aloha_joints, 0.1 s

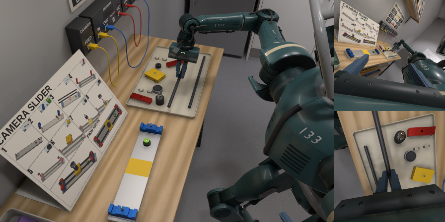R joints 99 110 -94 117 -85 87 -60, 293 -486 89, 13 12 -98, 92 -39 8, 11. L joints 7 50 35 126 -45 82 -7, 307 242 307, 19 -97 -13, -88 -22 42, 110. Torso joints 307. Base. Camera 482 395 792, -11 -69 -71, -99 15 0
[0.124, 0.865, 0.616, 2.202, -0.793, 1.427, -0.122, 1.00, 1.723, 1.911, -1.642, 2.036, -1.484, 1.511, -1.047, 0.10, 0.307, 0.000, 0.000, 0.000]

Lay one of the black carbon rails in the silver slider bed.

[0.133, 0.873, 0.614, 2.200, -0.789, 1.423, -0.116, 1.00, 1.723, 1.803, -1.651, 2.131, -1.522, 1.449, -0.858, 0.00, 0.304, 0.000, 0.000, 0.000]
